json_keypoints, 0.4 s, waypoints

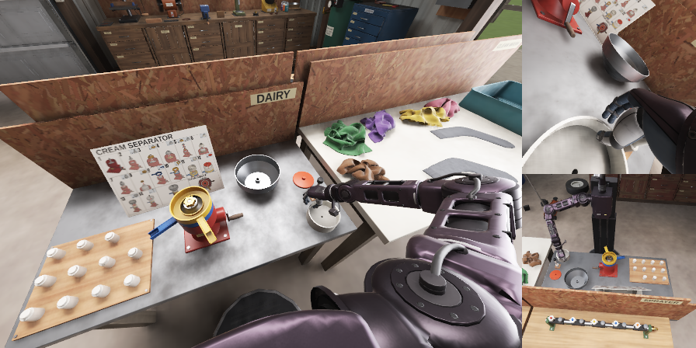R 412 -338 45, 0 0 -100, 86 51 0, 20, tips 12 23 104, 20 56 105, 5 56 105, -8 34 56, -18 33 50. Base. Head -18 50. Camera 124 -27 684, 61 -20 -77, -31 -95 0
{"arm": {"points": [412.1, -338.3, 165.2, 394.3, -348.3, 45.2, 429.1, -327.8, 45.2], "thumb": [12.2, 22.9, 104.5], "index": [19.7, 55.7, 104.8], "middle": [5.2, 55.8, 104.9], "ring": [-8.1, 34.0, 55.7], "little": [-17.8, 32.8, 50.0]}, "base": [0.0, 0.0, 0.000], "head": [-0.313, 0.873]}

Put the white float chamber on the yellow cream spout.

{"arm": {"points": [412.0, -339.9, 159.2, 393.8, -350.3, 39.3, 428.4, -329.6, 39.1], "thumb": [12.4, 22.8, 104.4], "index": [19.7, 55.8, 104.8], "middle": [5.2, 55.9, 104.8], "little": [-17.7, 32.8, 50.1]}, "base": [0.0, 0.1, 0.000]}
